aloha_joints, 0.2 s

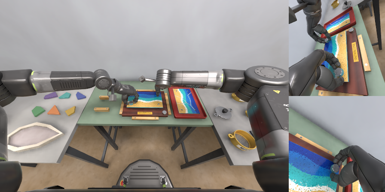R joints 94 29 -102 101 52 -76 90, 531 -88 67, 0 -1 -100, 99 -15 0, 28, tips 14 25 124, 24 68 125, 5 68 125, -10 42 57, -22 41 51. L joints 101 43 -112 107 96 -36 -6, 451 82 67, 0 0 -100, -40 92 0, 31, tips 15 -24 124, 24 -70 125, 6 -69 125, -10 -40 61, -21 -40 55. Torso joints 298. Base. Head 0 46. Camera 90 0 527, 66 0 -75, 0 -100 0
[1.770, 0.745, -1.958, 1.871, 1.668, -0.631, -0.099, 0.32, 0.015, -0.024, 0.124, 0.024, -0.070, 0.125, 0.006, -0.069, 0.125, -0.010, -0.040, 0.061, -0.021, -0.040, 0.055, 1.641, 0.498, -1.787, 1.769, 0.899, -1.328, 1.569, 0.29, 0.014, 0.025, 0.124, 0.024, 0.068, 0.125, 0.005, 0.068, 0.125, -0.010, 0.042, 0.057, -0.022, 0.041, 0.051, 0.298, 0.000, 0.000, 0.000, 0.000, 0.806]

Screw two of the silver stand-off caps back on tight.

[1.800, 0.741, -1.990, 1.977, 1.262, -0.663, 0.536, 0.32, 0.015, -0.024, 0.124, 0.024, -0.070, 0.125, 0.006, -0.069, 0.125, -0.010, -0.041, 0.063, -0.021, -0.040, 0.056, 1.654, 0.582, -1.805, 1.789, 0.932, -1.103, 1.287, 0.32, 0.015, 0.024, 0.124, 0.024, 0.069, 0.125, 0.006, 0.070, 0.125, -0.010, 0.041, 0.063, -0.021, 0.040, 0.055, 0.298, 0.000, 0.000, 0.000, 0.000, 0.806]
